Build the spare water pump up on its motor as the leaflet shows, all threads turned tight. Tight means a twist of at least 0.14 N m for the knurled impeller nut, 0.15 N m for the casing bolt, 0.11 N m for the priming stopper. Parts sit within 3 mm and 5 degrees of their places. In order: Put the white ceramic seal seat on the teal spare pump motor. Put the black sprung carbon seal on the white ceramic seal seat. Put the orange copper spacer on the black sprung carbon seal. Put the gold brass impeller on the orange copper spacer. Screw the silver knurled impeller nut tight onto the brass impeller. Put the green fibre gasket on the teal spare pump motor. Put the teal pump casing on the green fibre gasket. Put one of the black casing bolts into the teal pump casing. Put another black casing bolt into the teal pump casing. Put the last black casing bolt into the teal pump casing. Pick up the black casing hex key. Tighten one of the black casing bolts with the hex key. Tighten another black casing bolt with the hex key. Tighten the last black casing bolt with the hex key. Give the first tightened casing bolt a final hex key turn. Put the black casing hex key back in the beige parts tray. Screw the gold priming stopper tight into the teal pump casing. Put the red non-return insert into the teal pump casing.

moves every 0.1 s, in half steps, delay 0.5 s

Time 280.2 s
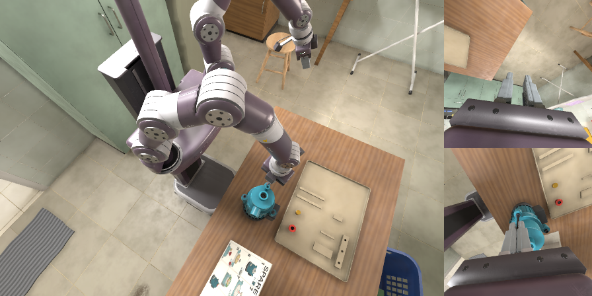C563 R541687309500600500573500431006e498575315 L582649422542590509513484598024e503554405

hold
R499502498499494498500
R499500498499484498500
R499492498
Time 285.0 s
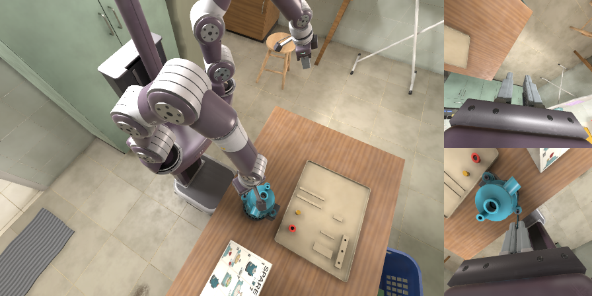C563 R516681299500600500413500451005e480565311 L582649422542590509513484598024e503554405

R504502492500430500500
R502502496500432500500
R499500498500456500500
hold
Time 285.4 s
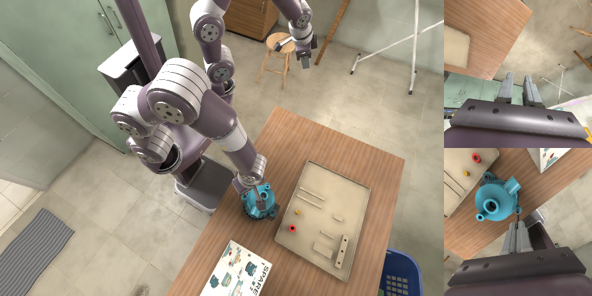C563 R516681298500600500417500444005e480565311 L582649422542590509513484598024e503554405

hold
hold
R498506501
R498510501
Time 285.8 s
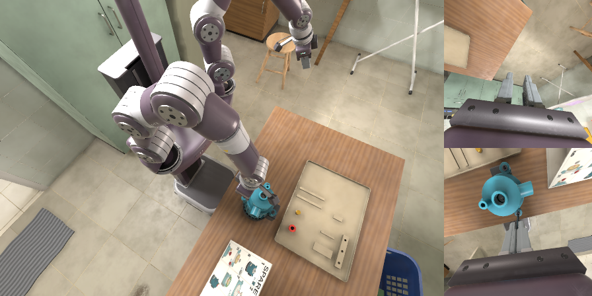C563 R517682297500600500450500413005e481566310 L582649422542590509513484598024e503554405

R498512501
R498510501
R498510501
R497508499
R497506499
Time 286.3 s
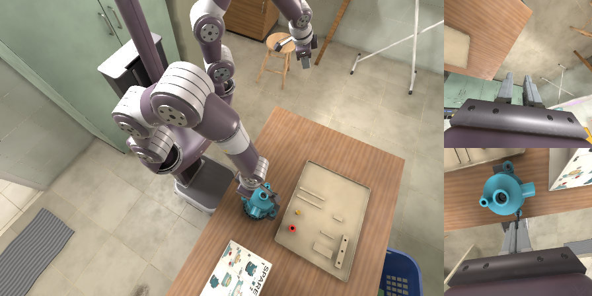C563 R517683297500600500450500414005e482566310 L582649422542590509513484598024e503554405

hold
hold
hold
R499502498500546500500
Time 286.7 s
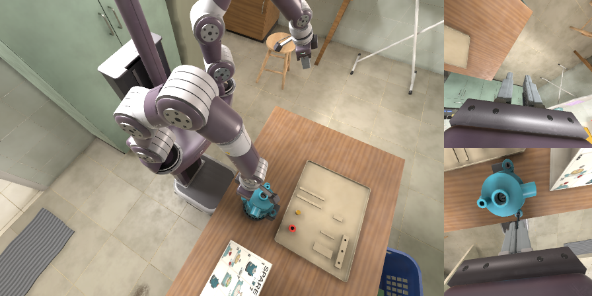C563 R517685298500600500450500414005e483568309 L582649422542590509513484598024e503554405

R497502499500592500500
R497502499502614499500
R497502499502618499500
R497502499503618501500
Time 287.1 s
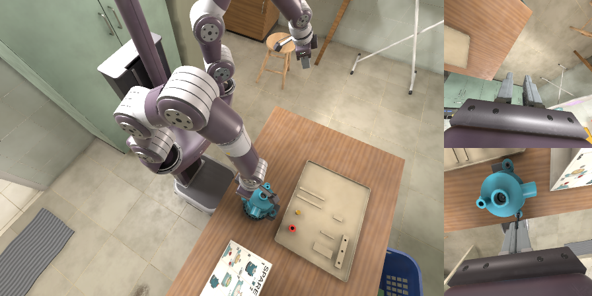C563 R517685298500600500450500414005e483568309 L582649422542590509513484598024e503554405

R497502499501618502500
R497502502501618502500
R497502502500620500500
R497502502502618499500
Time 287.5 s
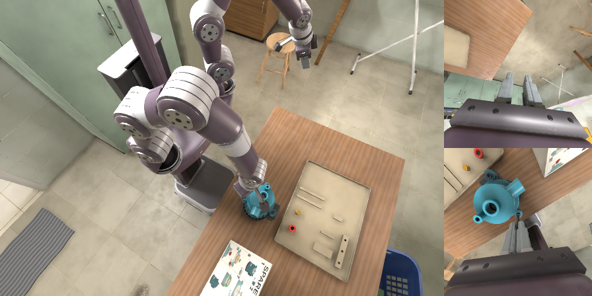C563 R517685297501600500409500459005e483567309 L582649422542590509513484598024e503554405

R497502502502616499500
R498502501503618501500
R499502503503616501500
R499502503502618499500
